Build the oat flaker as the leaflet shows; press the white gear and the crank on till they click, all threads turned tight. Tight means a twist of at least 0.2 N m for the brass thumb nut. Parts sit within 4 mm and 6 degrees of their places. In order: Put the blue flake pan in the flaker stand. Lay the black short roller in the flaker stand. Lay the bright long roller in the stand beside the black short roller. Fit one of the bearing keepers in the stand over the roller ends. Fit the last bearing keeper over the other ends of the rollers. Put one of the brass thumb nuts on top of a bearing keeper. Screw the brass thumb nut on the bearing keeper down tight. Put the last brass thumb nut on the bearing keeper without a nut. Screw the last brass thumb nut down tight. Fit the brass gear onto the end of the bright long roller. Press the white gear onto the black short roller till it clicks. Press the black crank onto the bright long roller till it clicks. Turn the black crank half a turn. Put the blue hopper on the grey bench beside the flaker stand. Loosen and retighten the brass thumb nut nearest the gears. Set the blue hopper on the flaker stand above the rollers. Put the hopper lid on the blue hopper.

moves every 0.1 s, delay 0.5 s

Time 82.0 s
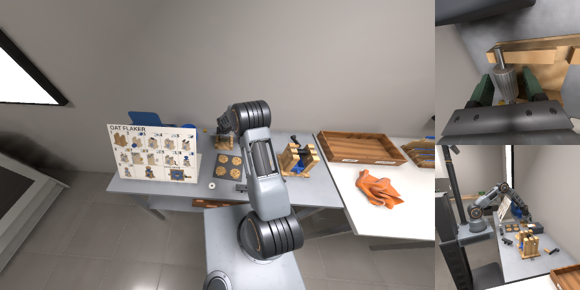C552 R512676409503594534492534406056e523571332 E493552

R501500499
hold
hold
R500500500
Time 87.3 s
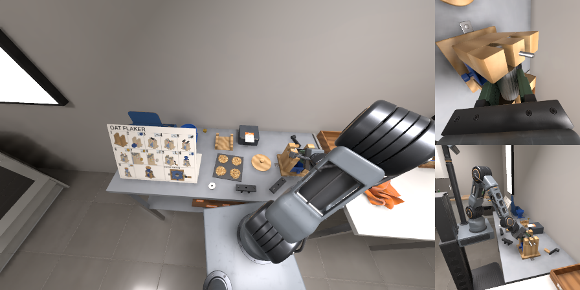C552 R607652354506570571505429570034e569546291 E493552

hold
R500504499499500501518
hold
hold
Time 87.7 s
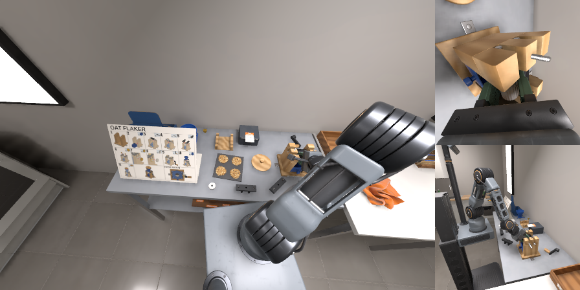C552 R608656354506570571505428570034e572548293 E493552

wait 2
R500501500499500500500
R500498499
R499486489500500500500
R496473477
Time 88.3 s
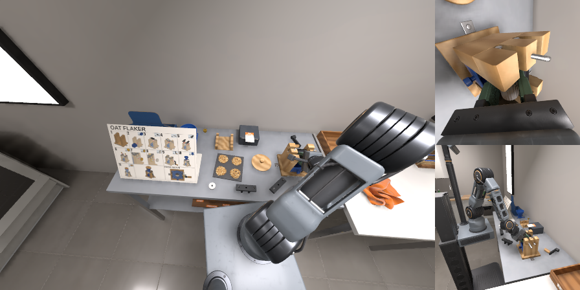C552 R607656354506570572505428569039e572548294 E493552

R489468475498501505500
R480471481495502510500
R469480489491503516500
R459487493488504521500
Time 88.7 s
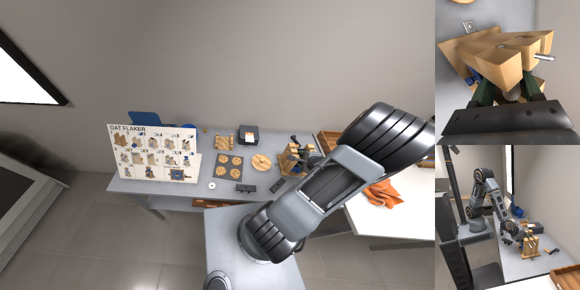C552 R607656353506570571505429570052e570547291 E493552

R455494495487504522500
R457499496488503521500
R469501497491502515500
R482500498495501509500
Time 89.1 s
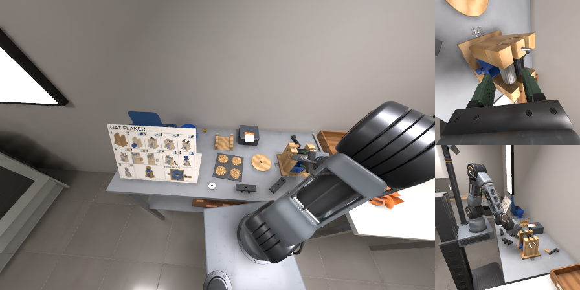C552 R601644344500573568513433573052e557539281 E493552

R492500499
R498500500499500502500
hold
R500500500500500500500
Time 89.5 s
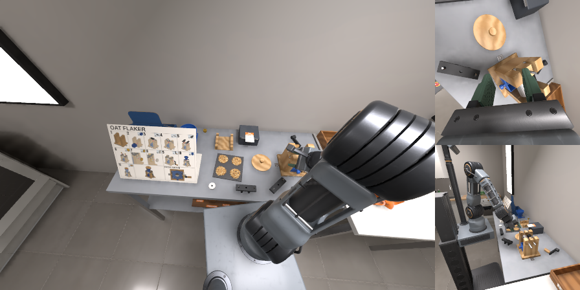C552 R583641342480581555535453581052e551537279 E493552

hold
hold
B499500501
B494500508
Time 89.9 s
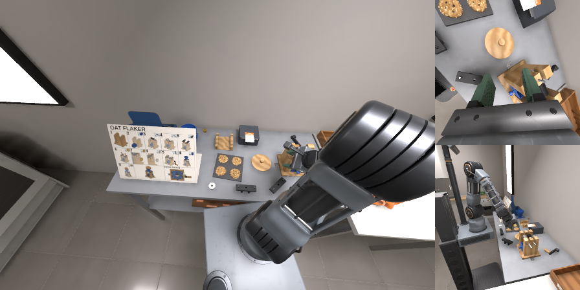C552 R580641341476582553538458583052e551537279 E493552

B485500522
B474499538
R499500499 B464498551
B456498560
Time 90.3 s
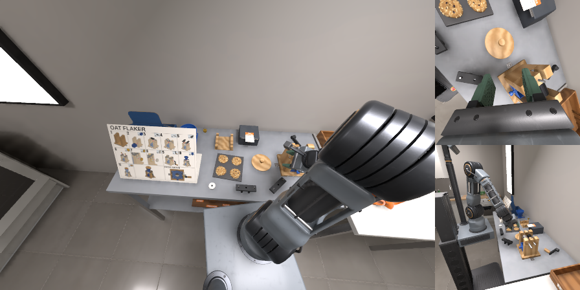C552 R580641341476581553538458582052e551537279 E493552

B450497566
B448497571
B448497572
B450497568
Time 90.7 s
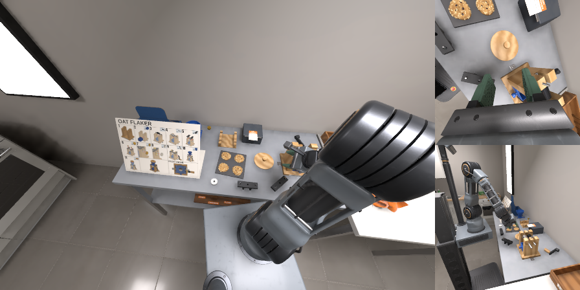C552 R580641341476582553538458582052e550537277 E493552

B455497561
B463498551
B472499537
B483499522
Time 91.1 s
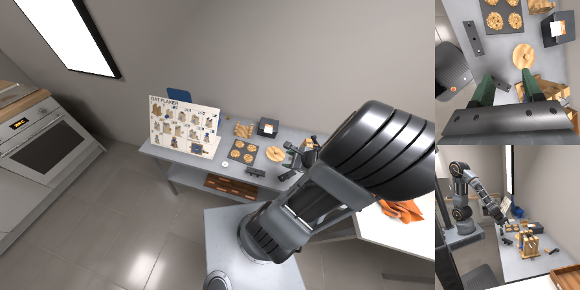C552 R580641342476581553538458582052e550537277 E493552

B493500510
R501500500
hold
hold
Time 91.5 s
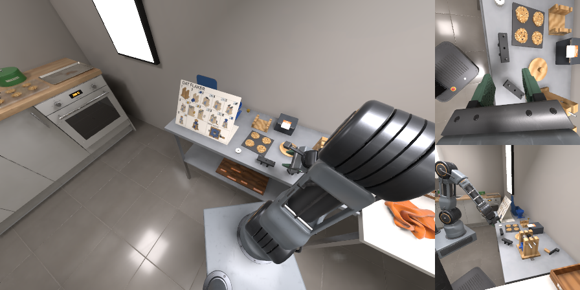C552 R580641342476581553538458582052e551537279 E493552

hold
hold
R498510514492504502500 B500500500
R495520527485507504500
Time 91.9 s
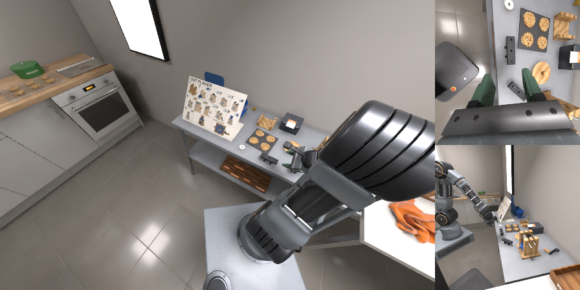C552 R580641341476582553538458582052e551537279 E493552

R494525535482508505500
R495524533482509505500
R495523531483509505500
R495521528484508505500
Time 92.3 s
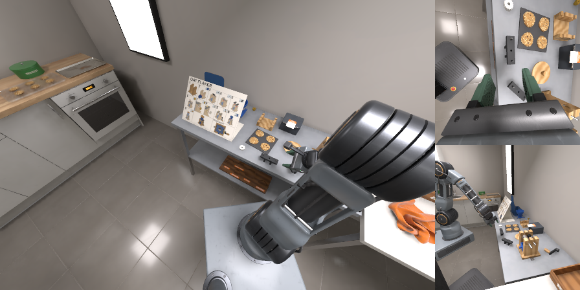C552 R580642342476582552538459583052e552538281 E493552

R496515521488506503500
R498507511494503502500
R499503504498502501500
R500501502
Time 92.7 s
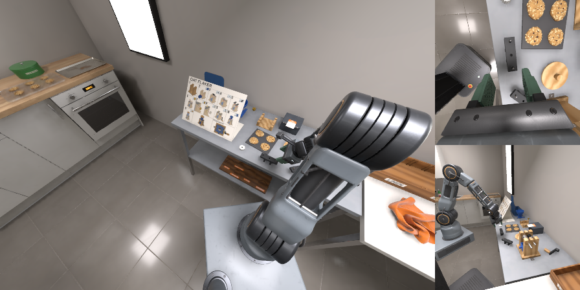C552 R578652356475591532551485585052e559544297 E493552

R500500501500500500500
hold
hold
R495515501500498500500
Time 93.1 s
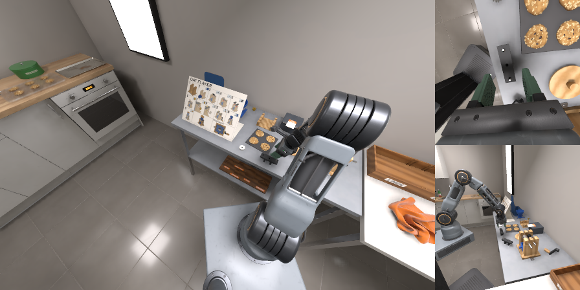C552 R577657363472594520557500582052e561549305 E493552

R490528502500496500500
R489530503500496500500
R492525503500498500500
R493521503500499500500
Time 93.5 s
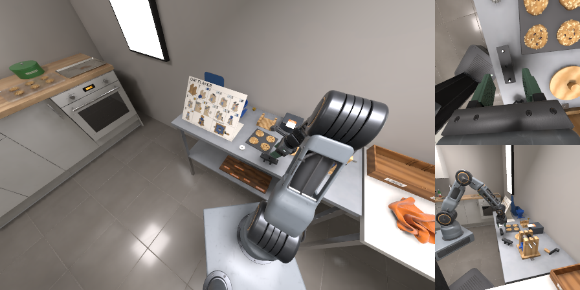C552 R577658364472594519557500582052e561549305 E493552

R494518503
R496510502
hold
R501500500
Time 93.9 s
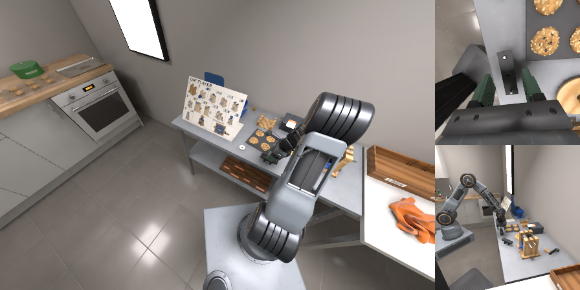C552 R573669365471594518553500585052e563554312 E493552

hold
R500500500500500500460
R500499500500500500460
R500500500500500500460
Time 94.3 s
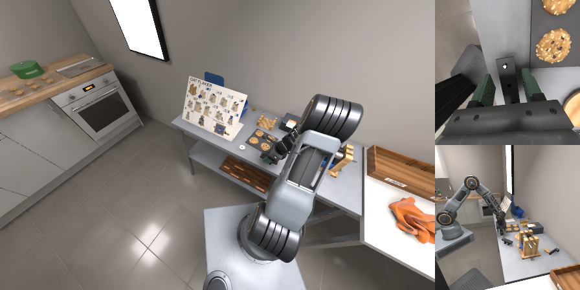C552 R571674366471594518553500585052e564557316 E493552

R500500500
R500500500500500500460
R500500500500500500461
hold
R500500500
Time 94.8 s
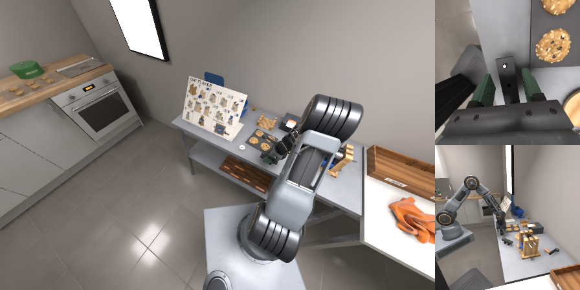C552 R571674366471594518553500585048e564557316 E493552

hold
hold
hold
hold
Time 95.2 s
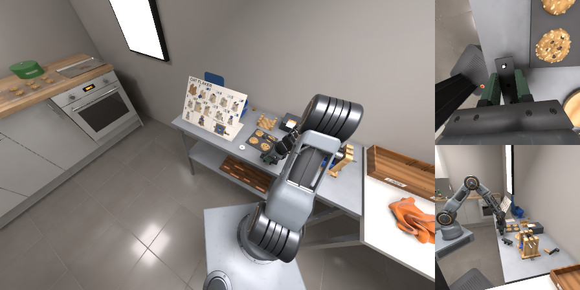C552 R571674366471594518553500585029e564557316 E493552

hold
R500486500
R502471501500501500500
R509461503500509500500
R518460506500517500500
R525458509500523500500
R528457510500525500500
R530456511500527500500
R532459511500527500500
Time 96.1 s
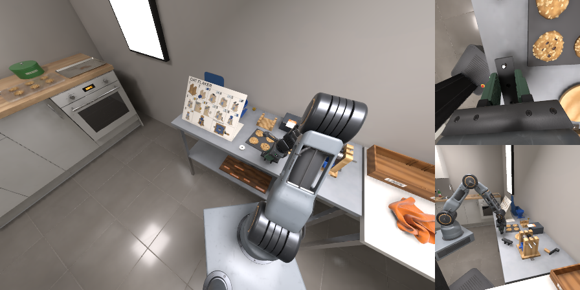C552 R572666366471594519555500584029e561552310 E493552

R539466510500527500500
R545475509500526500500
R550485509500526500500
R552493508500527499500
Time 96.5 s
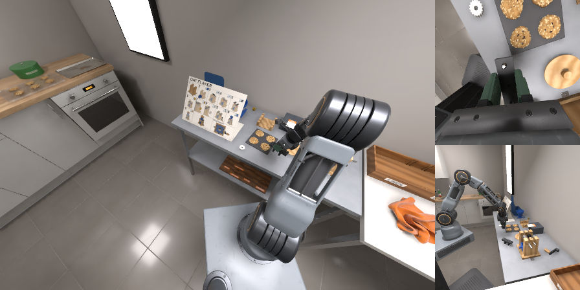C552 R583648369479594527580500561029e559546301 E493552

R553498506500527499500
R554500505500526499500
R555500503500526499500
R554500500500526499500
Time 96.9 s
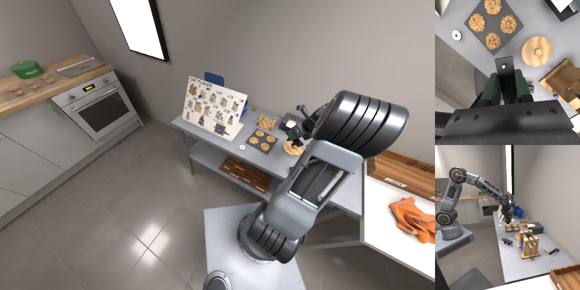C552 R600634373491594533597501525029e562546299 E493552

R551500494500526499500
R546501489500524500500
R532502489500517500500
R518502492500509499500
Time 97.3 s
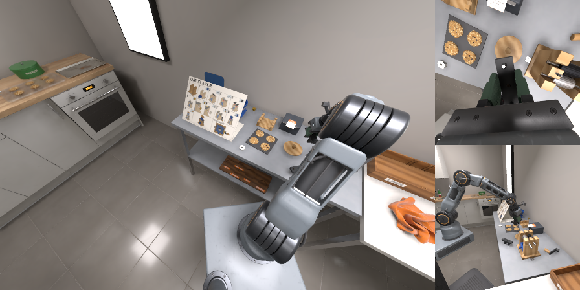C552 R623633376504594533599500486029e571552303 E493552

R506500496500504499500
R502500498
hold
R500500500
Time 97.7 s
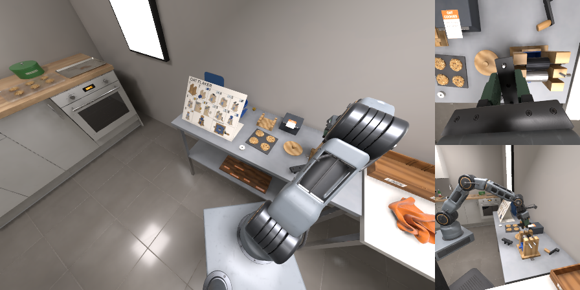C552 R642633373515594530589500455029e577557304 E493552

hold
hold
R498503500
R497507499
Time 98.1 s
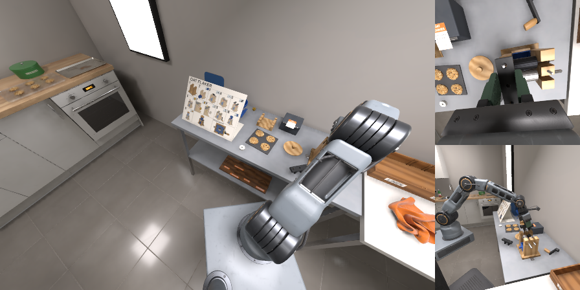C552 R647634371518594529585500447029e579558304 E493552

R497512499
R499515500
R500517500
R500516500
R499513500
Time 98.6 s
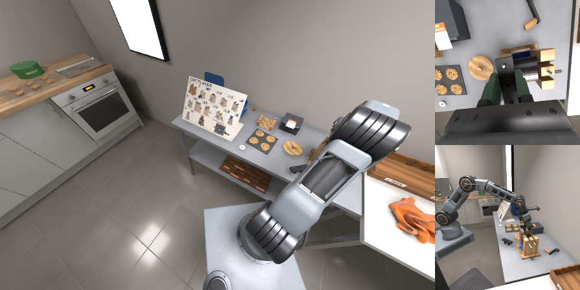C552 R646635371518594529585500447029e579558304 E493552

R499509500
hold
hold
R500503500500500500523
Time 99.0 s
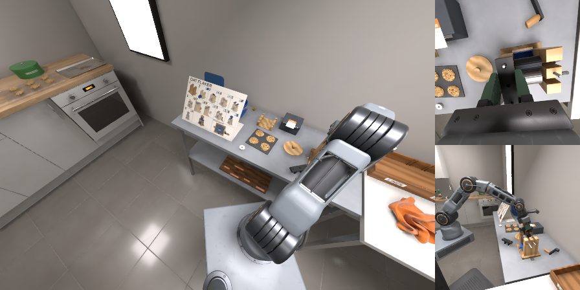C552 R646641371518594529585500447029e580560306 E493552

hold
hold
hold
hold
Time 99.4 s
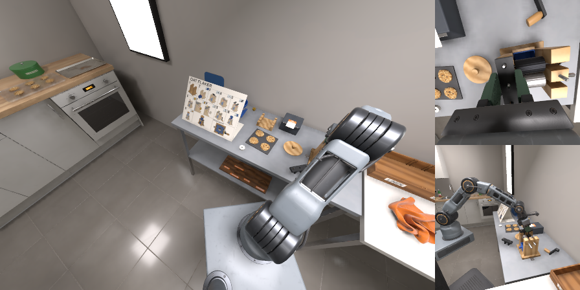C552 R646644371518594529585500447029e581560306 E493552

hold
R500490500
R499473500499498499500
R494469503497489497500
R488481507492476495500
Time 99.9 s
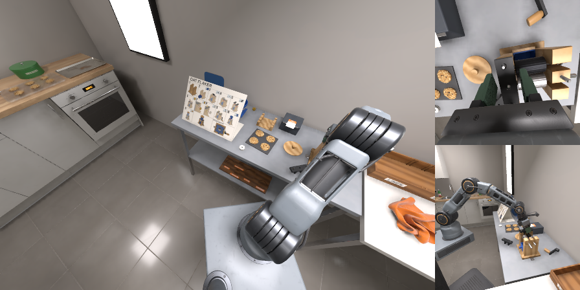C552 R646644371518594529585500447052e581561306 E493552

R482492507489467493500
R476493502488464492500
R468494492488465493500
R460503483489467493500
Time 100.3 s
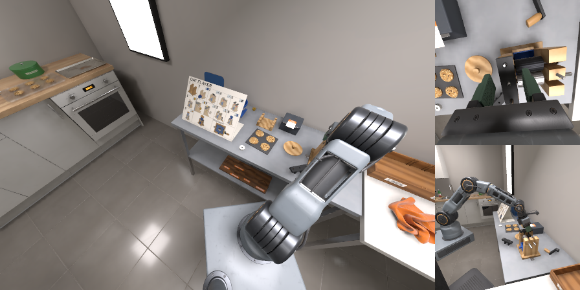C552 R645637371518594528586498450052e578558305 E493552

R459514477489467493500
R464523473489466493500
R475529472488466493500
R486531474488465493500
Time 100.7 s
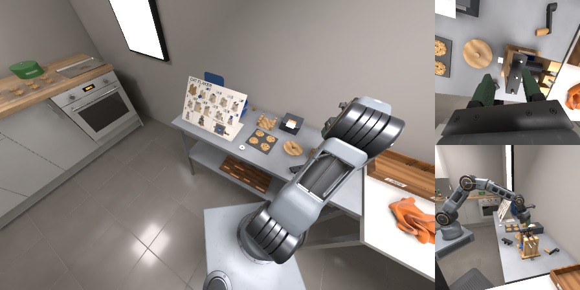C552 R637633373516596521599484496052e573554305 E493552

R492528478488464493500
R494524480488464492500
R489519484488464492500
R482515487488464492500
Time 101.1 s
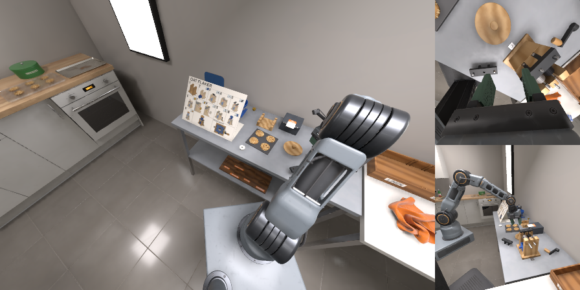C552 R621640362518597514586477547052e565548300 E493552

R476512489488465493500
R473510490489467493500
R476508491491473494500
R484506494494483496500
